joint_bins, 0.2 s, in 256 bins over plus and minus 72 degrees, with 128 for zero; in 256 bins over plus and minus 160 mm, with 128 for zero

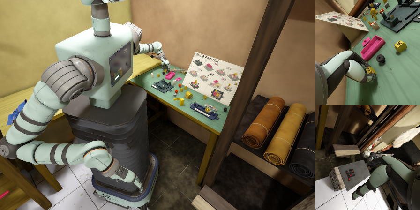R joints -36 31 2 141 39 -69 34, 240 -320 66, 0 0 -100, 100 0 0, 81, tips 13 -10 103, 18 89 104, 3 90 105. L joints -24 47 47 53 121 -90 -66, 109 695 22, 0 0 -100, -96 28 0, 9, tips 13 -23 104, 13 -54 105, 6 -37 62. Torso joints 256. Base. Camera 439 -581 725, -23 73 -64, 95 30 0

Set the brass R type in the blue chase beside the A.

128 128 128 128 128 128 128 255 128 128 128 128 128 128 128 128 128 128 128 128 128 128 128 128 0 129 118 124 130 137 125 128 128 126 128 128 128 128
